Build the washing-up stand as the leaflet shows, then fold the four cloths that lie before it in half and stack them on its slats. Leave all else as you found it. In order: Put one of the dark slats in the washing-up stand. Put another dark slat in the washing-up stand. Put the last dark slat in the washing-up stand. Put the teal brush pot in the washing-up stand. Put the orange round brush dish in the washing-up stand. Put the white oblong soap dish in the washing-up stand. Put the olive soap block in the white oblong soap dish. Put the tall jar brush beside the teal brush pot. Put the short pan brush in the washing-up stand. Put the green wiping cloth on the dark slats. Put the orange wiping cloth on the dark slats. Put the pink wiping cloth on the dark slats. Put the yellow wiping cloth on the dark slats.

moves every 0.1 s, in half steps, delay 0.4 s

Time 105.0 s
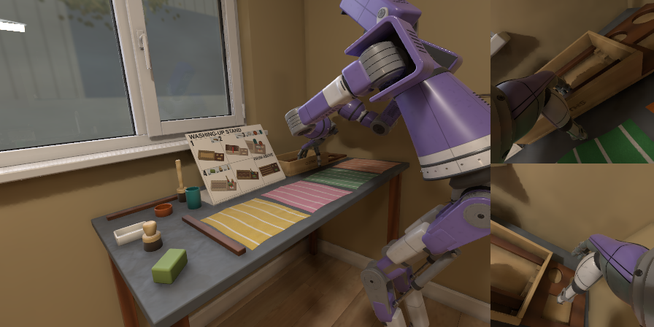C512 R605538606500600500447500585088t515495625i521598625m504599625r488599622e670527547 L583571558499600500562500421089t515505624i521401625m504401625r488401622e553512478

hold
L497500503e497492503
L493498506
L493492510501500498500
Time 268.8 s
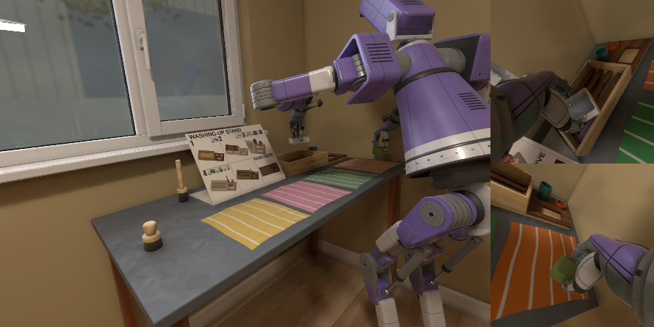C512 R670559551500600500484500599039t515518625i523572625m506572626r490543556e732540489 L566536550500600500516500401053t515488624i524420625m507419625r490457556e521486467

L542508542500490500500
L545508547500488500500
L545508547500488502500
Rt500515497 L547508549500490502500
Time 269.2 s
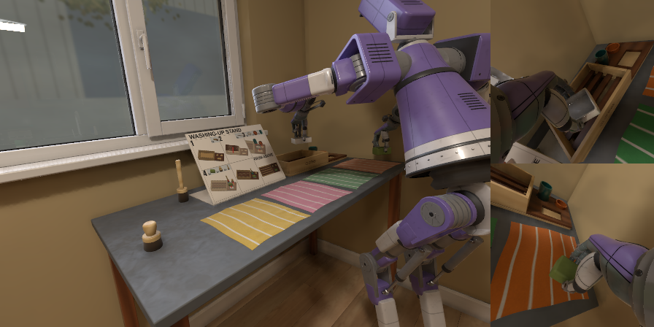C512 R671559551500600500484500599039t515518625i523572625m506572626r490543556e732540489 L571537554500600500520500402053t515488624i524420625m507419625r490457556e523489473

L547508547500490500500
L547508547502490500500e544512561
L545508547502490500500e545508557
L545506547500490500500e550508554
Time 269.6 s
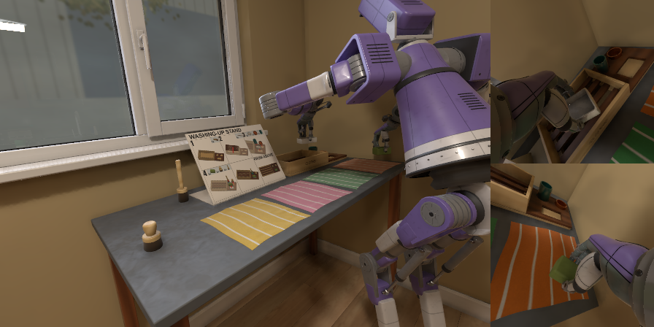C512 R670559551500600500484500599039t515518625i523572625m506572626r490543556e732540489 L581539564500600500528500404053t515488624i524420625m507419625r490457556e530495488

L545506547500490500500e552510550
L547508547502490500500e555508549
L547510545500490500500
L545508545500488500500t502484498m499507499
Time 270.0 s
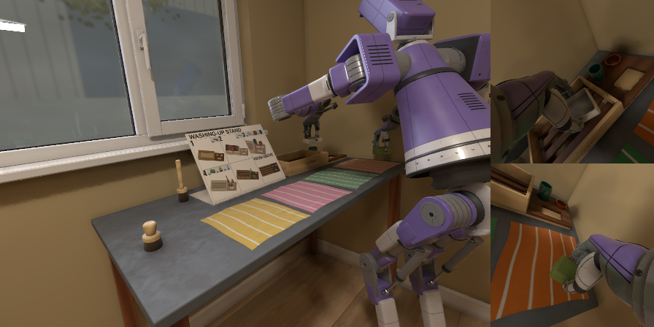C512 R671559551500600500484500599039t514518624i523572625m506572626r490543556e732540489 L591541575500600500535500406053t515488624i524420625m507419625r490457556e540498502

L547510547502488500500
L547512545502488500500
L546514543502488500500
L546516541500488500500
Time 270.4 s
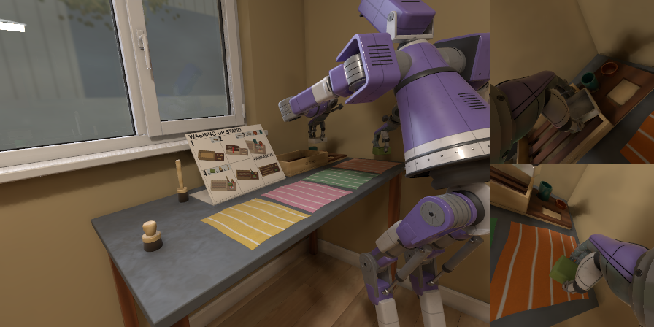C512 R671559551500600500484500599039t514518624i523572625m506572626r490543556e732540489 L601543585500600499543499409053t515488624i524420625m507419625r490457556e552500512

L547518539500488500500
L549518539502488500500
L547520539502488500500e573494522
L538528533502490500500e566496516
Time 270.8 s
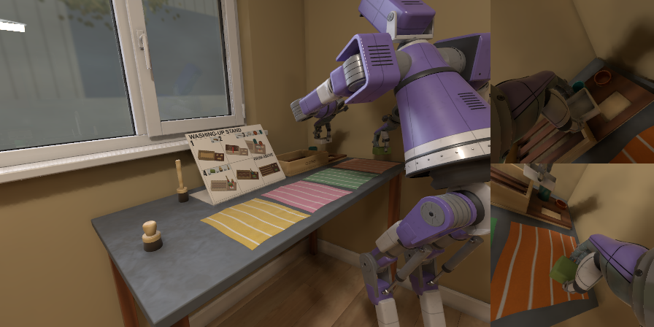C512 R671559551500600500484500599039t514518624i523572625m506572626r490543556e732540489 L611546595500600499551500414053t516488624i524420625m506420625r490457556e566501521

L529538525502492500500
L515548514t500485498
L505558505
L500554502
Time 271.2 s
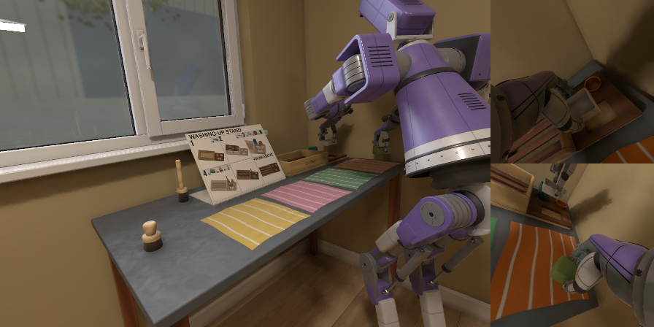C512 R671559551500600500484500599039t514518624i523572625m506572626r490543556e732540489 L621550603500600499559499419053t516488624i524420625m506420625r490457556e583501526

L500542500
L500528500
L500516498
L500506500
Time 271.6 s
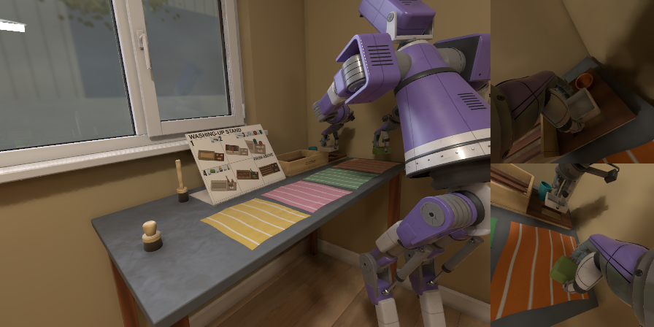C512 R670559551500600500484500599039t514518624i523572625m506572626r490543556e732540489 L624561606499600499561500420053t516488624i524420625m506420625r490457556e592504526

hold
hold
hold
L500500500500498500500t499485498i500508500
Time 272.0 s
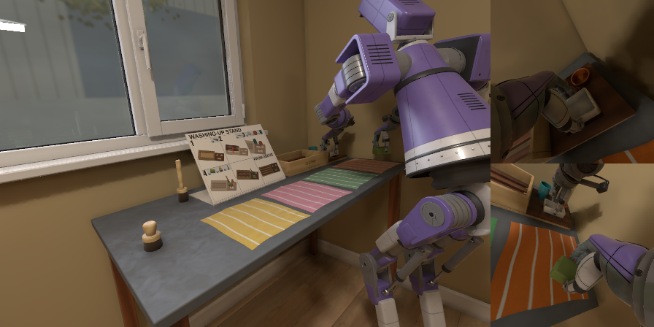C512 R671559551500600500484500599039t514518624i523572625m506572626r490543556e732540489 L624567606500600500560500420053t516488624i524420625m506420625r490457556e594507525

hold
hold
L500500498
L500502498
L500504498
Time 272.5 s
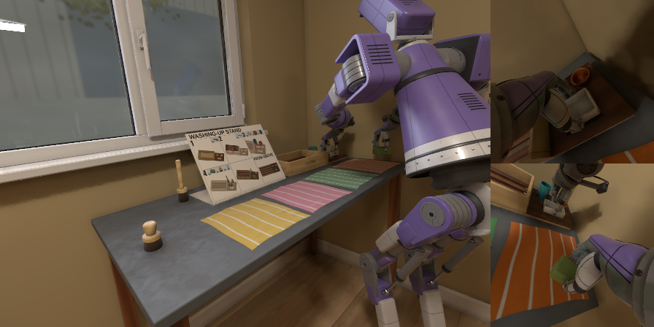C512 R671559551500600500484500599039t514518624i523572625m506572626r490543556e732540489 L624567606500600500561500421053t516488624i524419625m506419625r490457556e595507525

L500508498500500498500
L500510498
L498510500
L500508500
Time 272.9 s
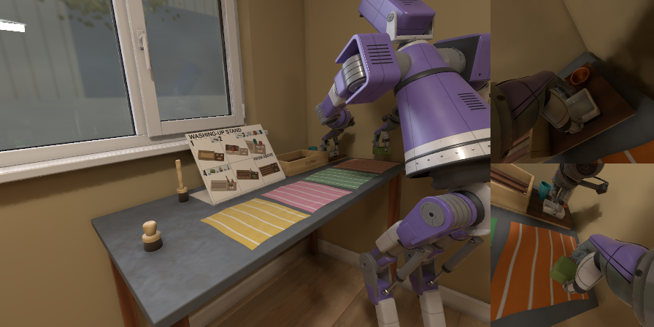C512 R671559551500600500484500599039t514518624i523572625m506572626r490543556e732540489 L624567605500600500561500421053t514488624i524420626m506419626r490457556e595507525

L500508500t502484498
L500508500
L500508500e504494501
L500506500e501490504
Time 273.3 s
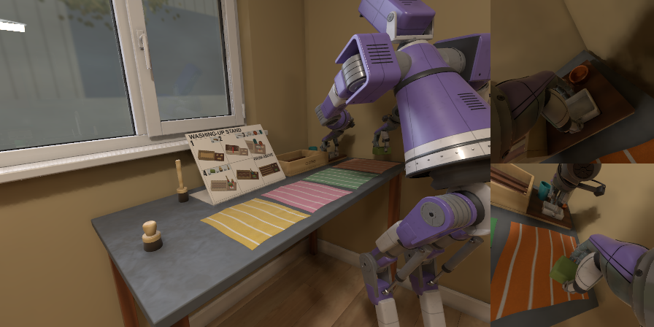C512 R671559551500600500484500599039t514518624i523572625m506572626r490543556e732540489 L624570605500600500561500421053t514488624i524420626m506419626r490457556e595508525

L500504500e501492504
L500504500e502496502
Le502498502
hold
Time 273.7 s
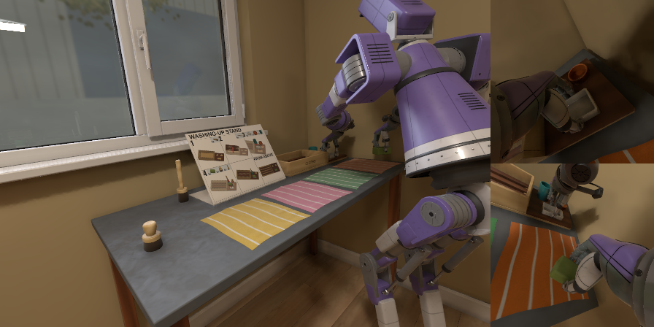C512 R670558551500600500484500599039t514518624i523572625m506572626r490543556e732540489 L624571605500600500561500421053t515488624i524420626m506419625r490457556e595508525

hold
hold
Lt500492500i500504500m500503500
Lt500499500i500500501m500501500
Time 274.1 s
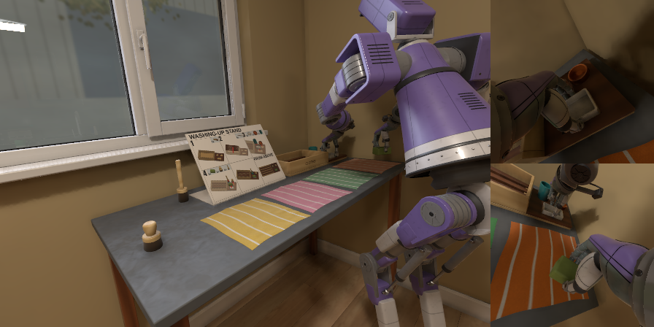C512 R671559551500600500484500599039t514518624i523572625m506572626r490543556e732540489 L624571605500600500561500421053t515488624i524420626m506420625r490457556e596507525

Lt500501500i500499500m500499500
L500502500t500501500i500498500m500498500
Rt502514498m500494498 Lt500501500i500497500m500497500
L500500500t500502500i500496500m500496500
Lt500505500i500491500m500493500r500501503
L498498500t500504500i500491499r500502506
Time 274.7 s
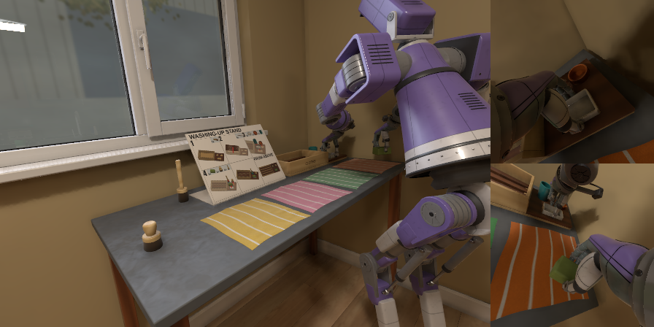C512 R671558551500600500484500599039t514518624i523572625m506572626r490543556e732540489 L624571605500600501561500421056t515490624i524420626m506419626r490457556e595507525

Lt500502500i500493499r500502507
Li500499499r500501505
Li500502500r500500504
Li500503500m500501500
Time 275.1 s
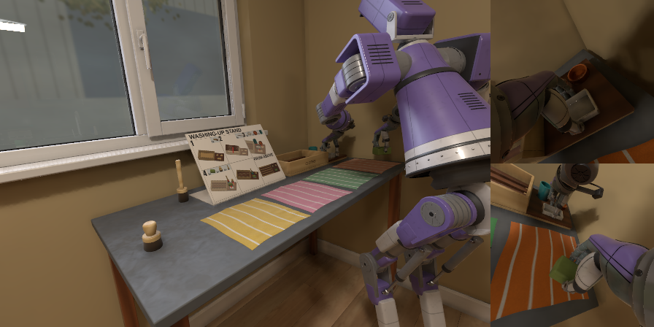C512 R671559551500600500484500599039t515518624i523572625m506572625r490543556e732540489 L624571605500600500561500421061t515492624i524417626m506416625r490457556e595507525

hold
hold
L502500500
L504500501
